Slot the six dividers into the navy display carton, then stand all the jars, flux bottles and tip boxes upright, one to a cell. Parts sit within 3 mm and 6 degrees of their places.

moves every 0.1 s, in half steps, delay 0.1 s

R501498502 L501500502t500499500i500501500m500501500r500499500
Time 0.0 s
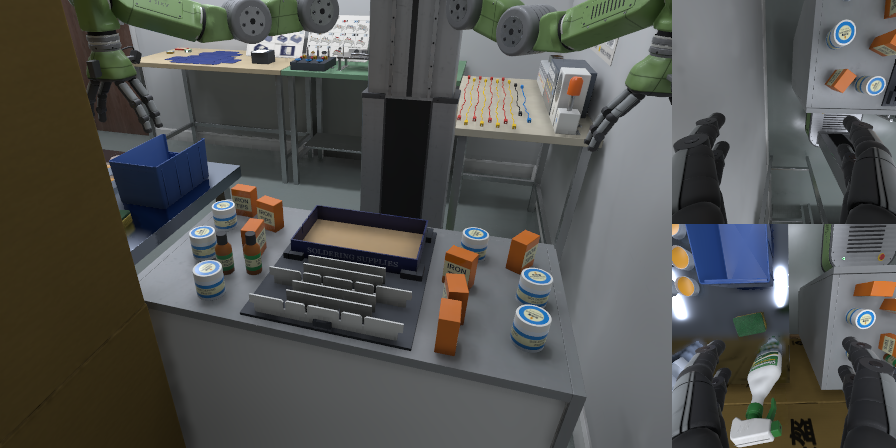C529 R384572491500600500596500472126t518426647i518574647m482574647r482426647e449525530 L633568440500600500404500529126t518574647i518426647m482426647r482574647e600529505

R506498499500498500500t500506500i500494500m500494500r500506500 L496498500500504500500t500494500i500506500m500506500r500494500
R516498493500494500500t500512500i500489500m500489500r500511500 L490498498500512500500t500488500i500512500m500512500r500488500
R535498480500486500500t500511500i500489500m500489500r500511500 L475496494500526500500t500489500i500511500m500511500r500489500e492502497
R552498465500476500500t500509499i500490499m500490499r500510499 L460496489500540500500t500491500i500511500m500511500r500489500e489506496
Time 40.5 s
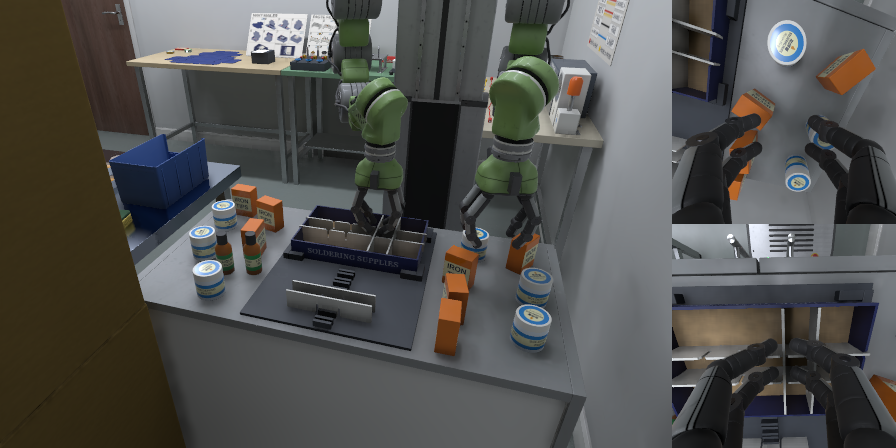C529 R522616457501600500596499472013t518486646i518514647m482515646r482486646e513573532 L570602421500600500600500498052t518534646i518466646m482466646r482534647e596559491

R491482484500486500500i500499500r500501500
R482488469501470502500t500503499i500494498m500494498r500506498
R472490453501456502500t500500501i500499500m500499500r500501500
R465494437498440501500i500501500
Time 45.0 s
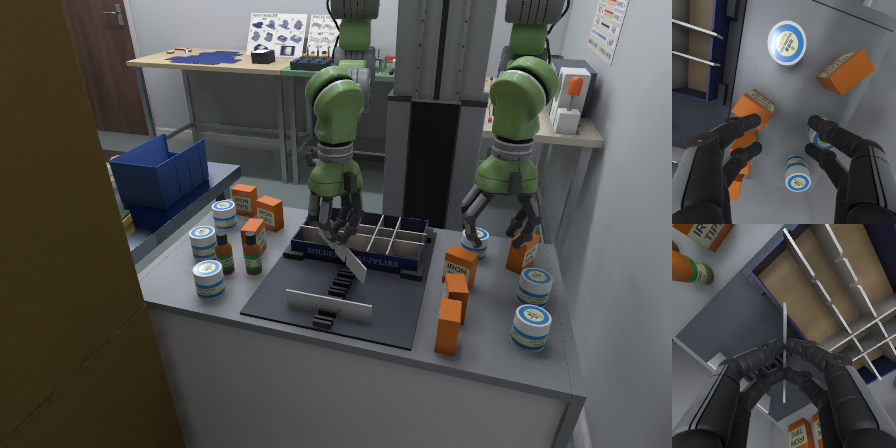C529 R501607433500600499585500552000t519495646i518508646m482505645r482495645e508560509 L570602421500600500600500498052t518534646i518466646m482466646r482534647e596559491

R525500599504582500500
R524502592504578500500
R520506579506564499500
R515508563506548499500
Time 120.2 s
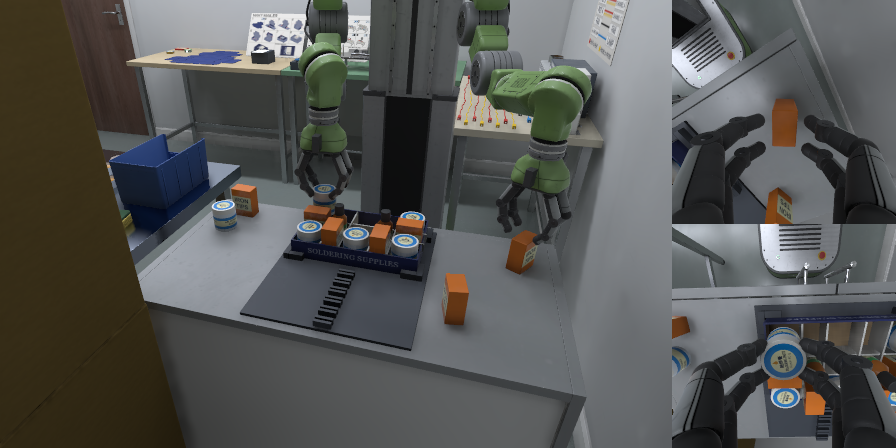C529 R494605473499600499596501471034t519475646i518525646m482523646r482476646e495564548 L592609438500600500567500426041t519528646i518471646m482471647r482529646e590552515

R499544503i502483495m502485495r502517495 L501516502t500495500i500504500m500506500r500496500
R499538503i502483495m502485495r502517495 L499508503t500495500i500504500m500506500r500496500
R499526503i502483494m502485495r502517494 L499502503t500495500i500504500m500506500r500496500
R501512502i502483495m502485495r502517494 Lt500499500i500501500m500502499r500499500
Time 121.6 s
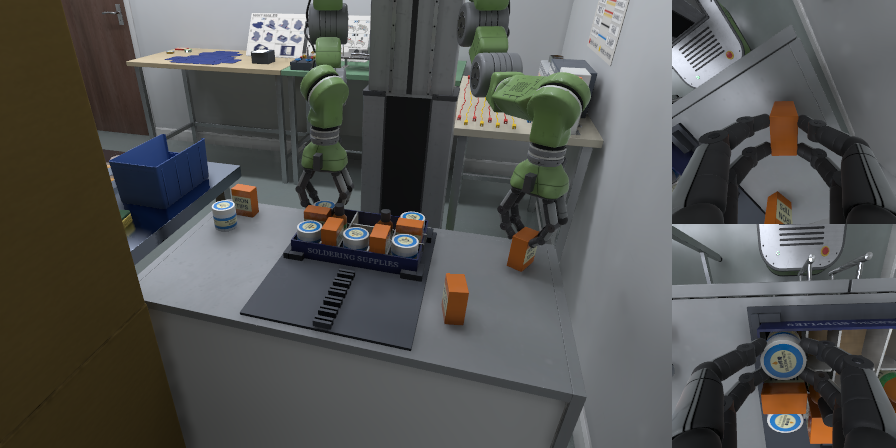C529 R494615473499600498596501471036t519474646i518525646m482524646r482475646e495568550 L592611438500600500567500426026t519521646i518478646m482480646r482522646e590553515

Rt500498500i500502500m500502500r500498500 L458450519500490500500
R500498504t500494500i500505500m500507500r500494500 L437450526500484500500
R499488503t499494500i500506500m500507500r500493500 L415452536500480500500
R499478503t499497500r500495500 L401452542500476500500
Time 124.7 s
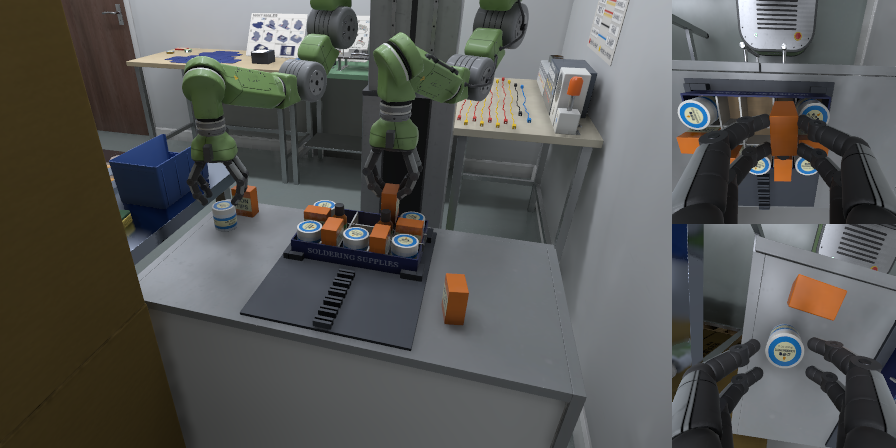C529 R435611478500600500600500497052t519466646i518534647m482533646r482466646e479561541 L529599463500600500596500472026t519521646i518478646m482480646r482522646e577556520

hold
hold
R503506501 L501502502500502500500
R503514501t500502501i500497500m500498501r500502501 L501508502500504500500
R503524501t500504501i500495500m500496501r500505501 L501522502
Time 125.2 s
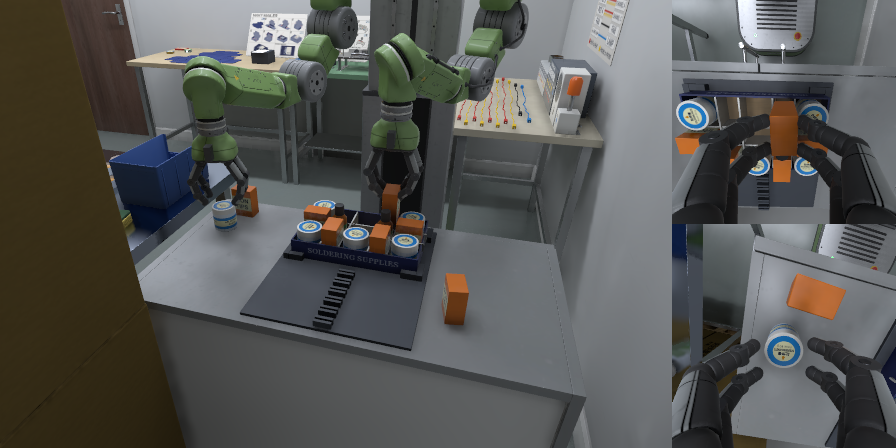C529 R436612478500600500600500497052t519466646i518534647m482533646r482466646e479561541 L529600463500600500596500471026t519521646i518478646m482480646r482522646e577556521

R501528502t500504500i500495500m500495500r500505500 L501536502
R501524502t500505500i500494500m500495500r500506500 L501544502
R501514502t500505500i500494500m500494500r500506500 L501542502
Rt500505500i500494500m500495500r500506500 L501532502
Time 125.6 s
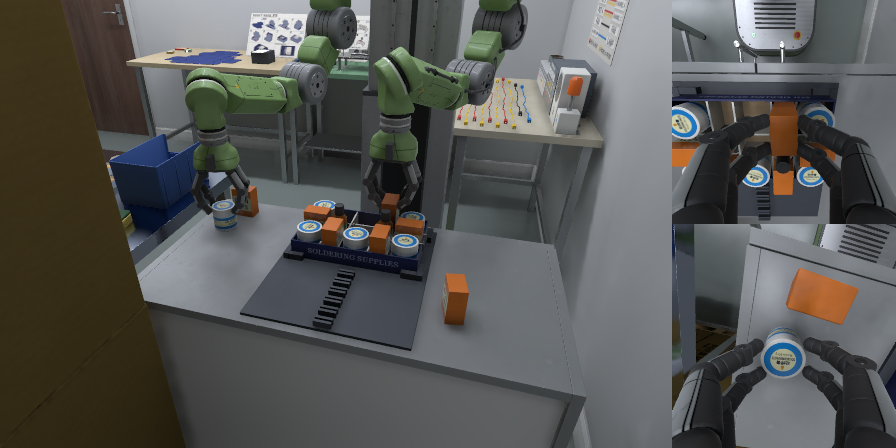C529 R436617478500600500600500497042t519471647i518529647m482529647r482471647e479563541 L529606463501600500595499470026t519521646i518478646m482480646r482522646e577559521

Rt500500499i500500499m500495500r500502500 L503518501
Rt500503499i500495499m500496499r500505499 L503506501
Rt500509498i500488497m500489497r500512496 L503502501
Rt500511498i500485496m500487496r500515495
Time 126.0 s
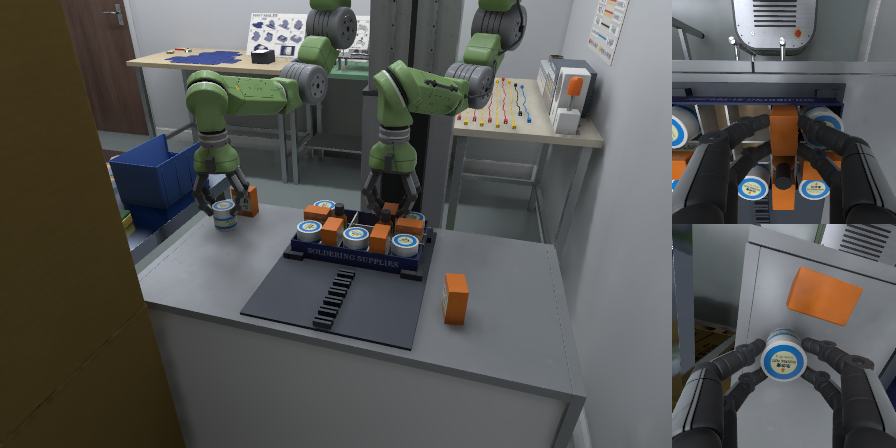C529 R436618478500600500600500497038t519473646i518527647m482526647r482474647e479563541 L529611463500600500595500470026t519521646i518478646m482480646r482522646e578561522

hold
Rm500487496
hold
Lt500491498i500513496m500514496r500487496
R503490501 Lt500497499i500505499m500505499r500496499
R503480501 L503500501t500501500i500499500m500499500r500501500
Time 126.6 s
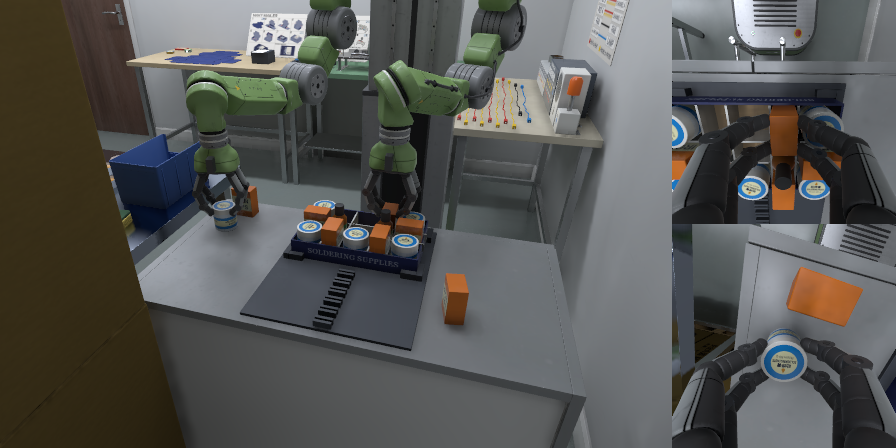C529 R436618478500600500600500497035t519475647i518526647m482525646r482476646e479563541 L529611463500600500595500470027t519521646i518478646m482480646r482522646e578561522

R500472500 Lt500501500i500499500m500499500r500501500
R503468501 Lt500501500i500498500m500498500r500501500
R511462500502496499500t500509497i500485496m500486496r500514496 L501500502t500502500i500498500m500498500r500502500
R525458498502490499500t500511497i500483495m500485495r500516495 L501496502t500504500i500497500m500497500r500503500
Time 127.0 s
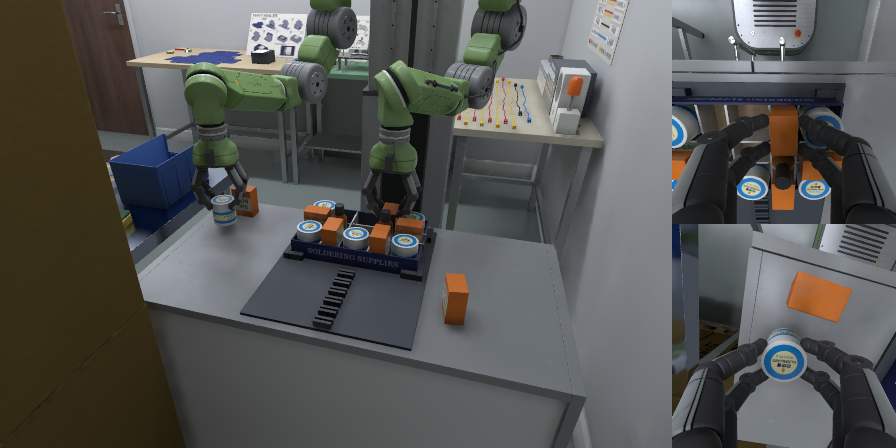C529 R436613478500600500600500497035t519475647i518526647m482525646r482476646e479562541 L529611463500600500595500470031t519523646i518476646m482477647r482524646e578561522

R548456494500480500500t499512496i500482494m500483494r500518494 L501486502
R569456493500468500500i500481494m500482494r500519494 L503476501m500497500
R592458490500458500500 L503468501t500501500
R610456486500450500500 L503464501
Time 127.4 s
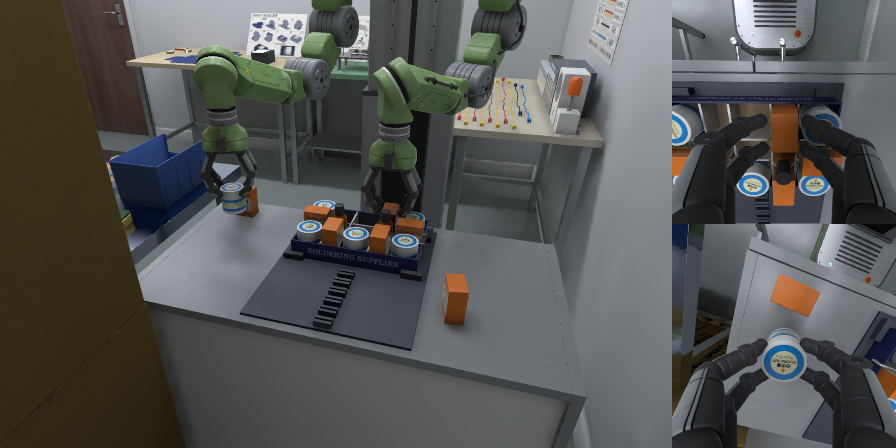C529 R444605477500600500599500511034t519475646i518525646m482524646r482476646e482560542 L529609463500600500595499470037t519526646i518473646m482474647r482527646e577560521

R622458485502444499500 L506462493
R628460482502442499500 L509466481t500503500i500497500m500497500r500503500
R628462482501442497500 L515476460500496500500
R630466482501440497500 L522486442500494500500i500498500r500502500
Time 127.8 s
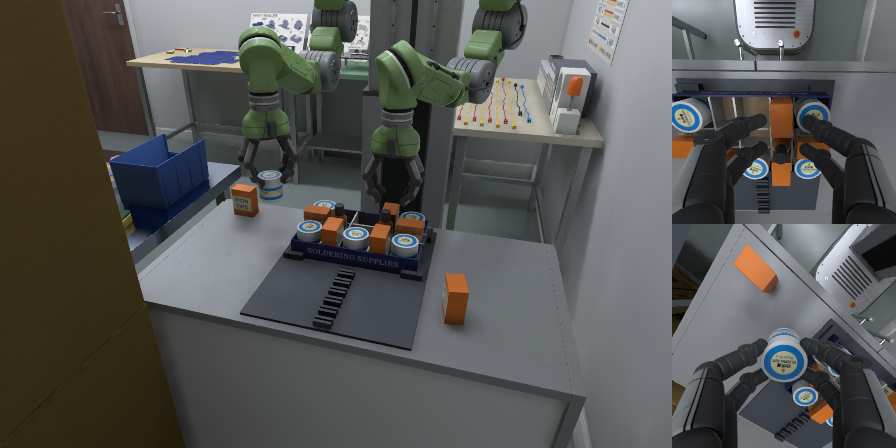C529 R468596474499600500589501546034t519475646i518525646m482524646r482476646e489556544 L530602461500600500595500470039t519528647i518472646m482472647r482527646e577557520

R631472483499440498500 L531496418500492500500
R631480483499440498500 L536502403500490500500
R626490483501442497500e527472486 L540506393498488501500e490496458
R618500485501446497500 L541508390498488501500e489484422
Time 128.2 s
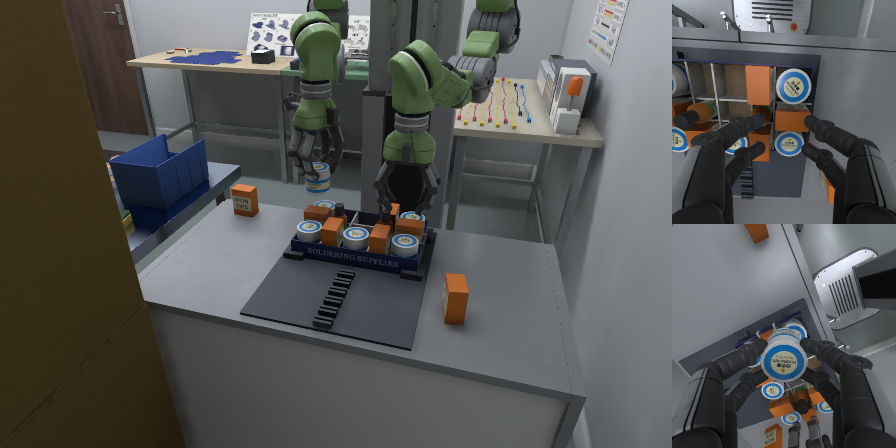C529 R494591470499600500562501578034t519475646i518525646m482524646r482476646e494552544 L535600446500600501597500475043t519530647i518471646m482470647r482529646e574554510

R598520489499456498500 L542510387500488500500e492474418
R576538493499466498500 L542512387498488501500
R548548494499478498500 L541512390496488500500
R527550497499488498500 L537510396497490499500
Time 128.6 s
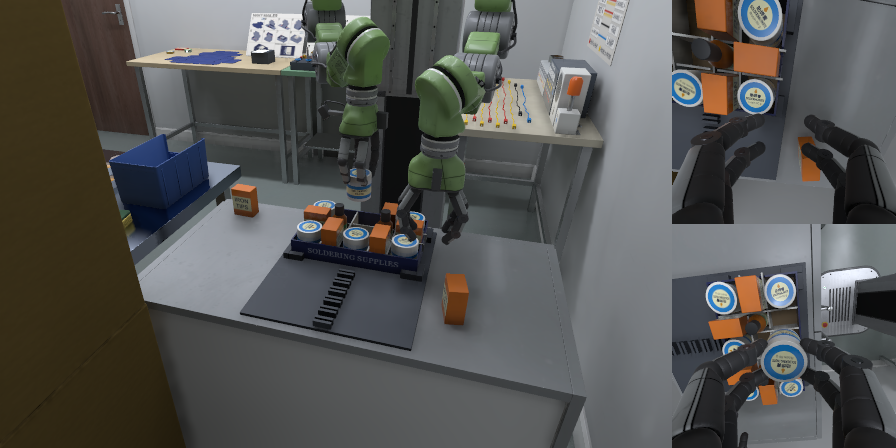C529 R514594467499600500534500594034t519475646i518525646m482524646r482476646e499551540 L543603423500600501599500483043t519530647i518471646m482470647r482529646e572550493

R512540501499494498500 L531510416498492501500
R503526503 L522510437496494502500
R499514503 L514510463
R499508503 L508508479496496500500
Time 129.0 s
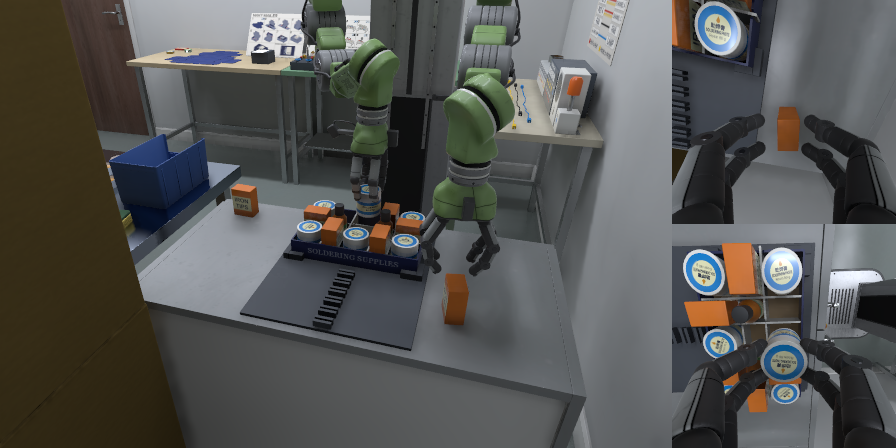C529 R518603466500600501528500596034t519475646i518525646m482524646r482476646e500555540 L550606404500600502599500489043t519530647i518471646m482470647r482529646e572543478

L503506492
L500506500
hold
hold
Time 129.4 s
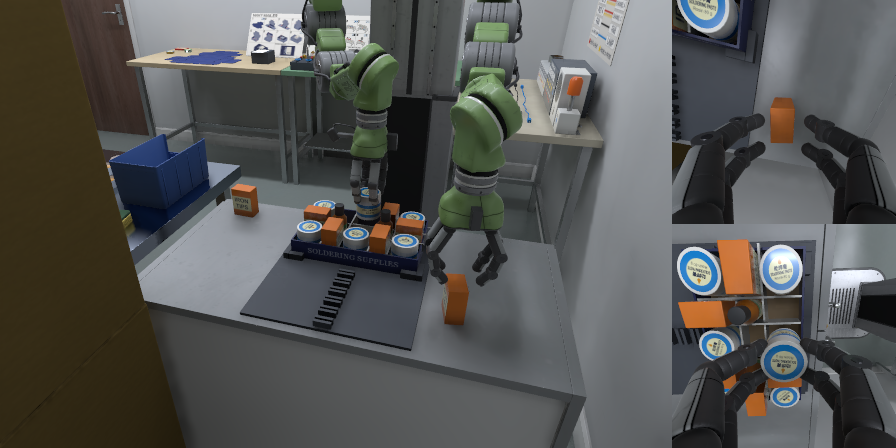C529 R518604467500600500528500596034t519475646i518525646m482524646r482476646e500556540 L551607401500600500600500491043t519530647i518471646m482470647r482529646e572542476

hold
L499498503
hold
R499498503 L497498503
R497498503
hold
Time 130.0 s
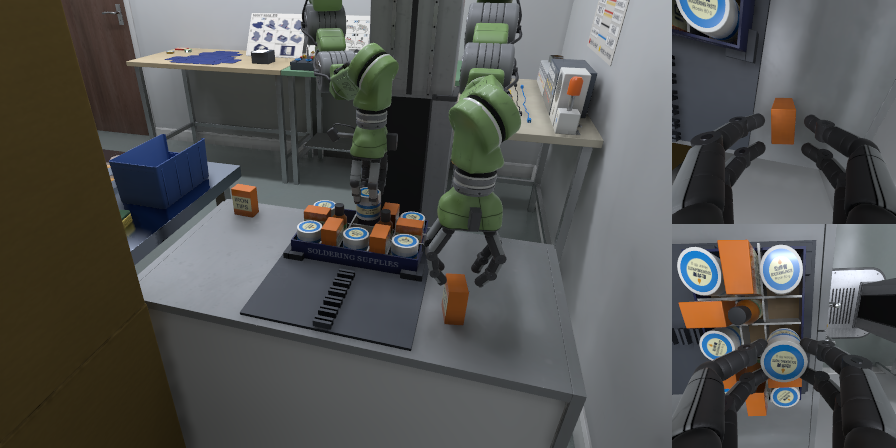C529 R517604466500600500528500596034t519475646i518525646m482524646r482476646e500556540 L551608401500600500600500491043t519530647i518471646m482470647r482529646e572543476

L499498503
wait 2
R501504502 L499504503
R501512502 L499510503500502500500t500497500i500503500m500504500r500498500
R501524502 L499518503t500495500i500505500m500506500r500495500
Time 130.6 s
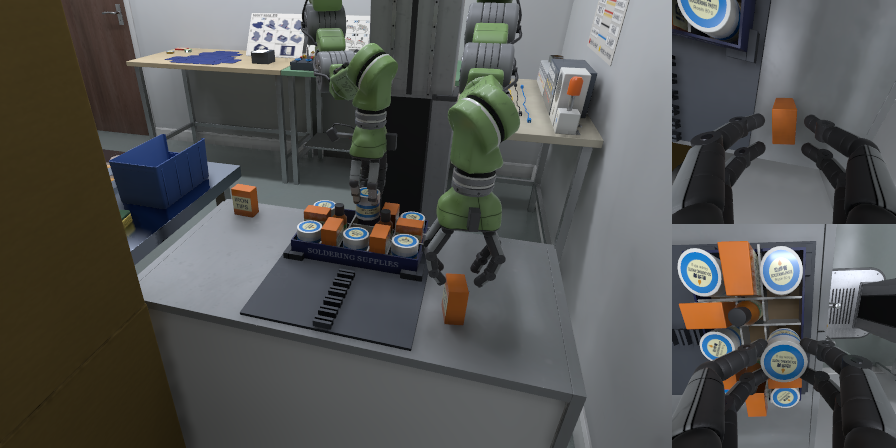C529 R517604467500600500528500596034t519475646i518525646m482524646r482476646e500556541 L551608401500600500600500491043t519530647i518471646m482470647r482529646e572543476

R500534500497500499500 L501524502t500495500
R499542503 L502520504t500495500i500505500m500506500r500495500
R499542503 L499512503t500495500i500505500m500506500r500495500
R499532503 Lt500495500i500505500m500506500r500495500
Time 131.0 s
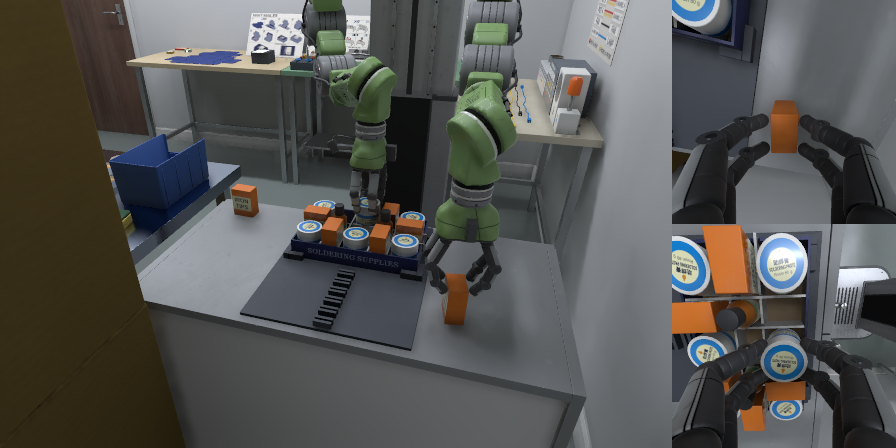C529 R517611466500600500528500596034t519475646i518525646m482524646r482476646e500559541 L551613401500600500600500490032t519524647i518476646m482476647r482524646e572543476

R499518503 Lt500499500i500501500m500503499r500499500
R499508503 L502500504t500495498i500508498m500509497r500492498
Lt500490496i500515495m500516494r500485495
Lt500487495i500518493m500519493r500481493
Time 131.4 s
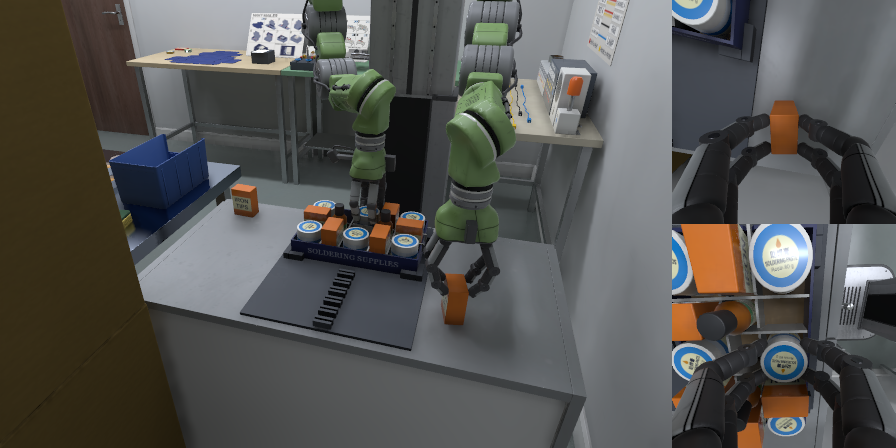C529 R517615466500600499528501596034t519475646i518525646m482524646r482476646e500560542 L551613401500600500600500490029t519522647i518477647m482479647r482523647e572544476

hold
Rt500510497i500486496m500487496r500514496
Rt500503499i500495499m500495499r500505499 L499490503
R499500503t500499500i500501500m500501500r500499500 L499480503
Rt500499500i500501500m500501500r500499500 L500472500
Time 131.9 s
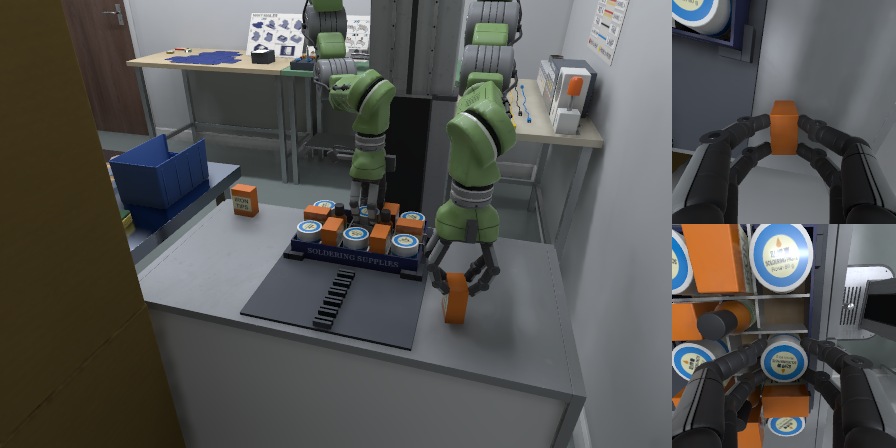C529 R517615466500600499528501596036t519475646i518526646m482525646r482475647e500560542 L551612402500600500600500490026t519521646i518479646m482480647r482522646e572544476

Rt500498500i500501500m500501500r500498500 L499468503
Rt500498500i500502500m500502500r500498500 L495462509500506500500
R500498504t500494500i500505500m500506500r500493500 L488460518500514500500
R499484503i500506500m500507500r500493500 L479458531500528500500
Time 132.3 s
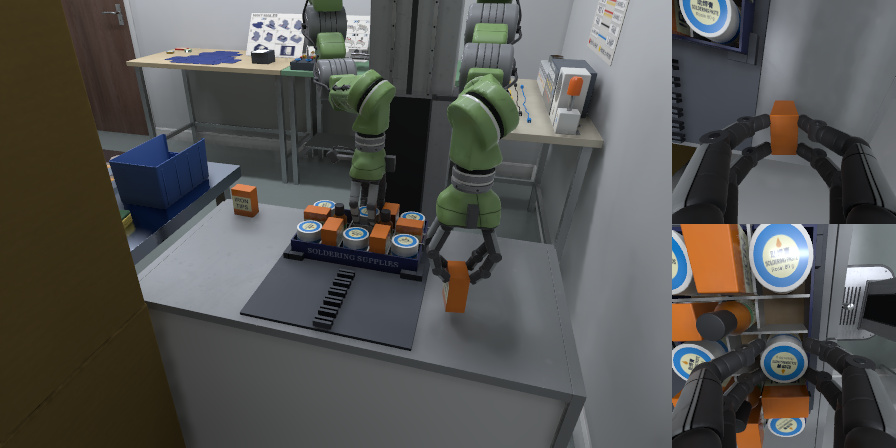C529 R517616466500600499528500596041t519472646i518529646m482528646r482473647e500560542 L550606402500600499599500487026t519521646i518479646m482480647r482522646e572543477

R501468502i500504500m500505500r500495500 L471458548502542499500
R501454502m500502500r500498500 L460456562502556499500
R499448503 L450458575502566499500
R487444506 L444460582500574500500
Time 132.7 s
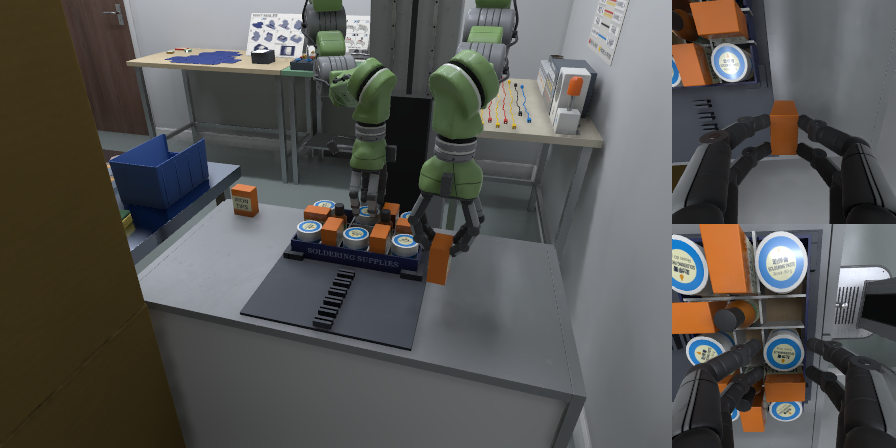C529 R517609466501600499528501596050t519467646i518533646m482533646r482467647e500559542 L543597412500600500590500457026t519521646i518479646m482480647r482522646e571543483

R474448510501502502500t500502500i500497500m500497500r500503500 L442462585502578499500
R451462518i500496500r500504500 L442464585502580499500
R427476524t500507499i500490498m500490498r500510498 L442466585502580499500
R400490531502502499500t500501500i500499500m500499500r500502500 L442470585502580499500
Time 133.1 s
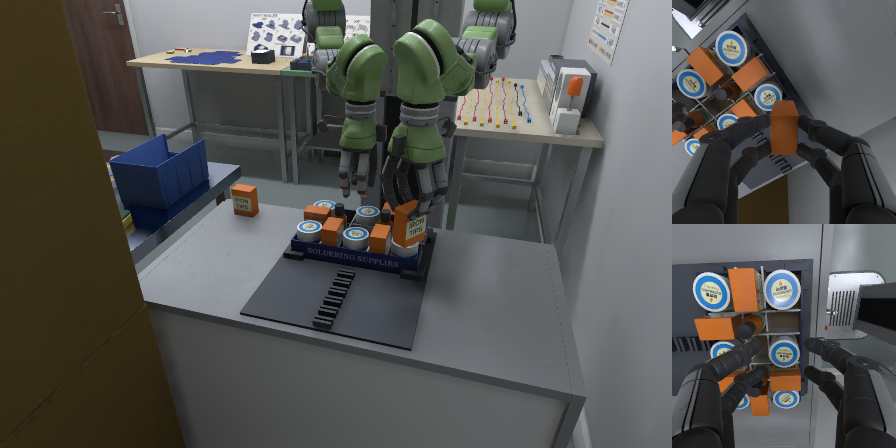C529 R510600469500600499529501596045t519469646i518530646m482531646r482470647e498555543 L532590429500600499555500416026t519521646i518479646m482480647r482522646e568543494

R384498539t500505499i500493499m500493499r500507499e478488538 L442474585502580499500e491492524
R371506544501504502500t500499501i500503501m500503501r500497501 L443482584502578499500
R366510549 L447488578500574500500
R366516553501504502500 L458500567500562500500
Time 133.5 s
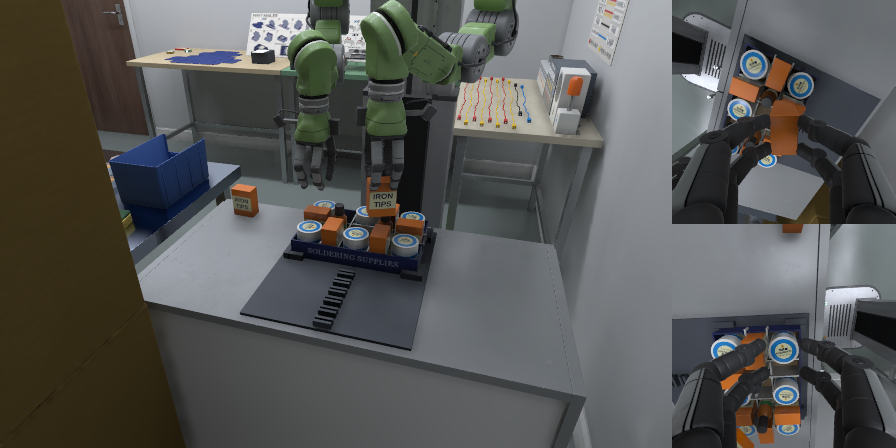C529 R486600476501600499531500595038t519472646i518527646m482527646r482474646e494553551 L520585446500600500503500400026t519521646i518479646m482480647r482522646e566542504

R368516557 L467508550502546499500
R372518557501502502500 L480526533502528499500
R379518554502502504500 L488540518501516502500
R400518547502504504500 L497550508
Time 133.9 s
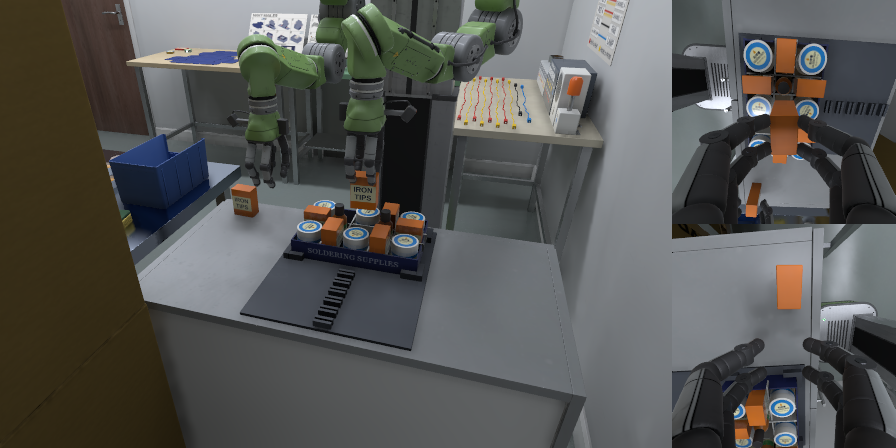C529 R459603487501600499533500594042t519471647i518529647m482529646r482471647e492554556 L514588454500600500474500404026t519521646i518479646m482480647r482522646e565542509

R425516538 L502548504
R452514526 L503538501500500500500
R473512514 L503526501
R490508507 L503514501
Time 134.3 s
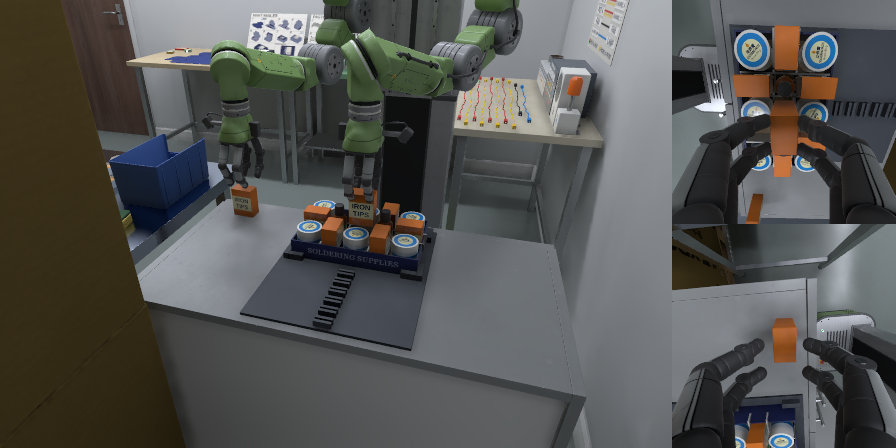C529 R445606494501600500534500594042t519471647i518529647m482529646r482471647e490554557 L513598455500600500472500404026t519521646i518479646m482480647r482522646e566547510

R497506503 L503506501
L501502502
R503500501 L501500502
hold
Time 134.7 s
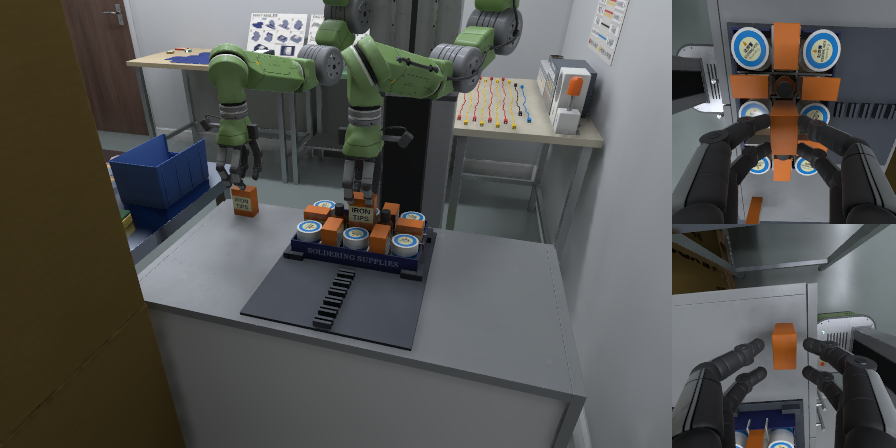C529 R444608494500600500534500594042t519471647i518529647m482529646r482471647e489555556 L513599455500600500472500404026t519521646i518479646m482480647r482522646e566548510

hold
hold
L503498501
R504498500 L504498500
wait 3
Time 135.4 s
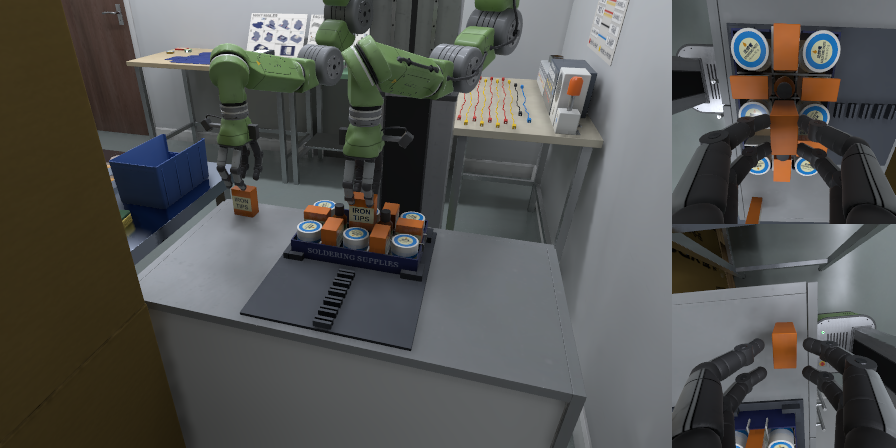C529 R445608494500600500534500594042t519471647i518529647m482529646r482471647e490555557 L514599455500600500472500404026t519521646i518479646m482480647r482522646e566549511

R502506504 L502504504501502502500
R502512504t500503500i500497500m500497500r500503500 L502510504501504502500
R503520503t500506500i500495500m500495500r500505500 L503524503
R503524501r500505500 L503534501
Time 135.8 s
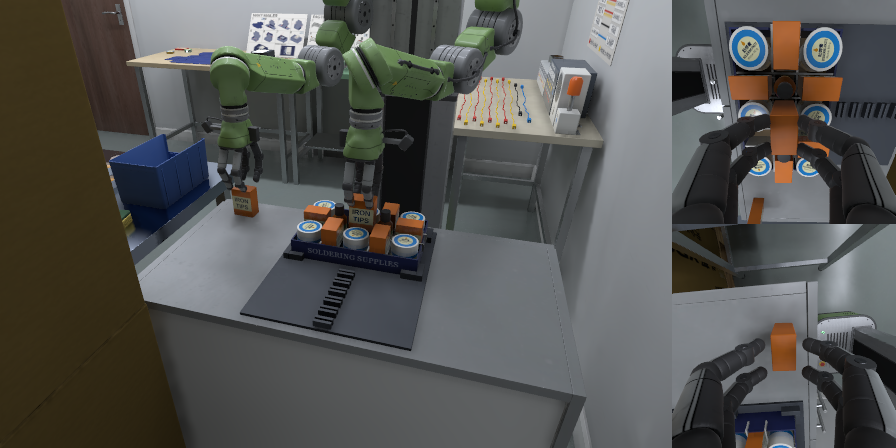C529 R445609495500600500534500594039t519473647i518528646m482528646r482472647e490555557 L514601455499600500470500405026t519521646i518479646m482480647r482522646e566549511

R503520501t500506500i500495500m500495500r500505500 L501542502
R501512502t500506500i500495500m500495500r500505500 L501542502499500503500
Rt500501500i500495500m500495500r500505500 L501532502
Rt500502499i500498499m500499499r500502499 L503520501
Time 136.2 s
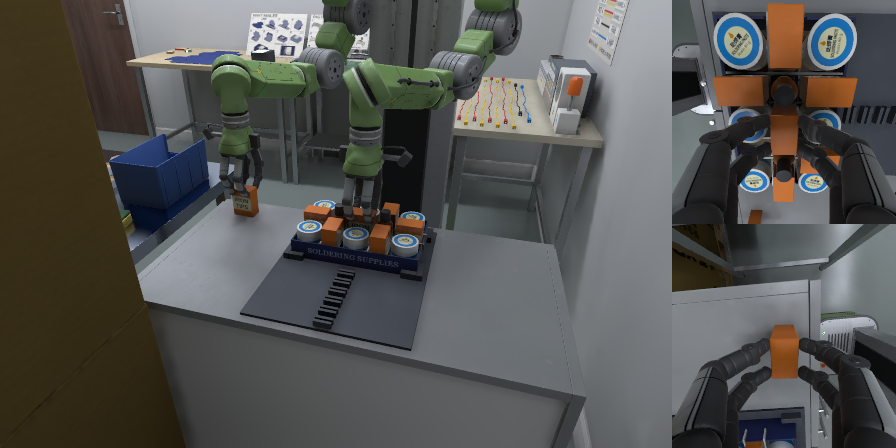C529 R445613494500600500534500594029t519479647i518524647m482523647r482478647e490557557 L514609455499600501470500405026t519521646i518479646m482480647r482522646e567552511

Rt500507497i500491497m500492497r500508497 L503508501
Rt500513496i500485495m500486495r500515495
Rt500514495i500481493m500482494r500519493
Rr500518494
R503496501m500482494r500517494 Lt500491497i500513496m500514495r500486495e499476498
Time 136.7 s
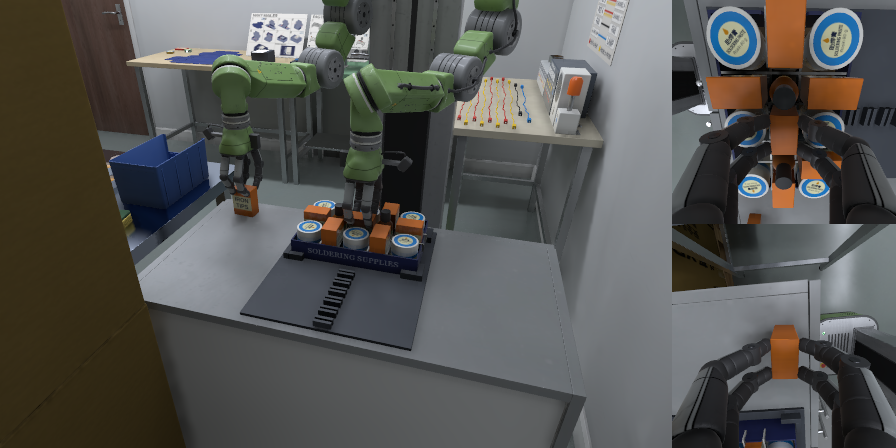C529 R445613495500600500534500594027t519480646i518523646m482522646r482480646e490557557 L514611455498600500470500405026t519521646i518479646m482480646r482522646e567554511

R503484501 Lt500497499i500505499m500505499r500495499e499476498
R502470499500502500500 L503500503t500501500i500499500m500499500r500501500
R509460496500508500500 Lt500501500i500499500m500499500r500501500e499482498
R520458491500514500500 Lt500502500i500499500m500498500r500501500e497482499
